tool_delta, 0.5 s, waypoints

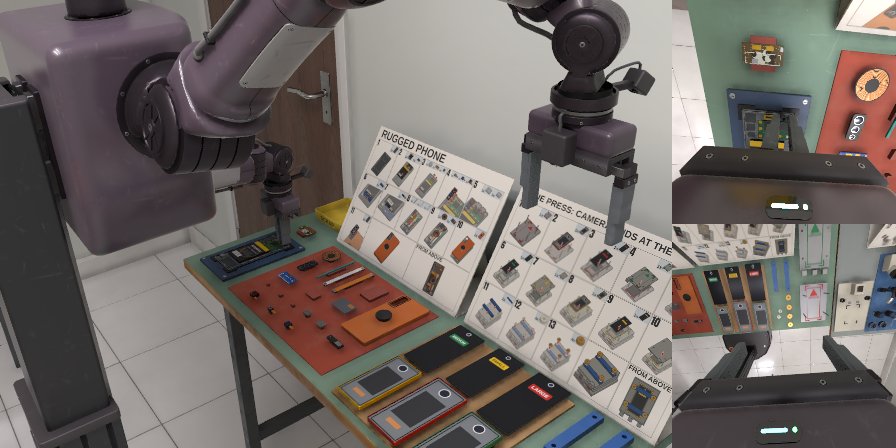R 254 385 722, 0 100 0, 57 0 -82, 110. L -173 804 1464, 0 100 0, 57 0 -82, 12. Base. Camera 838, -3 47 88, 100 6 0

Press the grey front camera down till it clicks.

R500500500500500500500 L500500500500500500488 B500500500
